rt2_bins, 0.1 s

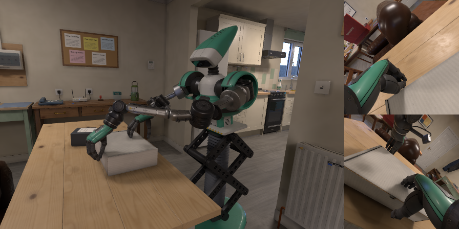R 492 -32 885, 18 0 -98, 98 3 18, 82, tips 15 -2 125, 21 96 126, 4 95 126, -12 96 121, -27 94 107. L 714 93 866, -5 0 -100, -100 0 5, 0, tips 14 -41 124, 21 -51 126, 4 -49 125, -13 -51 122, -28 -53 109. Base. Camera 807 875 1205, -47 -86 -21, -88 48 3

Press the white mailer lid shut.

0 128 128 127 128 128 128 39 128 128 128 128 128 128 128 128 128 128 128 128 128 128 128 128 128 128 128 128 128 255 128 128 128 128 128 128 128 128 128 128 128 128 128 128 128 128 128 128
